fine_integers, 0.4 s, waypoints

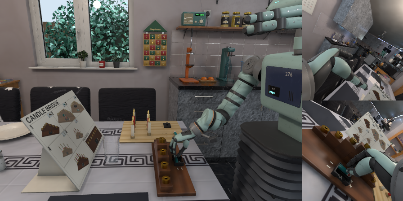R 494 -4 52, 23 0 -97, 97 1 23, 1, tips 13 31 104, 20 45 106, 6 46 105. L 457 357 504, 85 -51 -15, -52 -86 -4, 81, tips 13 10 103, 18 -89 104, 3 -89 105. Base. Camera 637 672 464, -5 -96 -26, -100 5 2
49391,-389,5197,20911,21062,2399,149,1284,3150,10436,1981,4513,10579,573,4604,10525,45712,35686,50391,20745,-6165,18057,8060,1268,1025,10333,1784,-8897,10429,343,-8945,10526,0,0,0

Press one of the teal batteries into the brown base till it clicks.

49464,-418,3992,20907,21047,2405,0,1286,3853,10347,1900,3891,10483,477,4042,10439,45701,35612,50422,20759,-6189,18077,8060,1267,1024,10334,1784,-8896,10429,343,-8945,10527,-2,44,2
